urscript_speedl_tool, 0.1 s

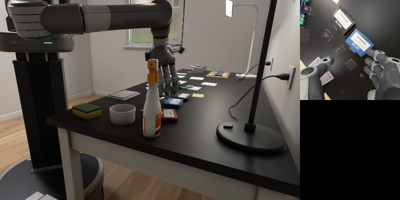R 54 167 799, 7 95 29, 33 25 -91, 93, tips 0 -59 176, 30 57 178, 0 57 178, -30 58 179. Camera 262, 1 29 96, 100 -2 0

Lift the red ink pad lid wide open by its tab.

speedl(in_tool([0.008, 0.109, -0.057, -0.33, -0.11, 1.71]), a=5)
rq_move(99)
set_thumb([0.000, 0.000, 0.000])
set_index([0.000, 0.000, 0.000])
set_middle([0.000, 0.000, 0.000])
set_ring([0.000, 0.000, 0.000])
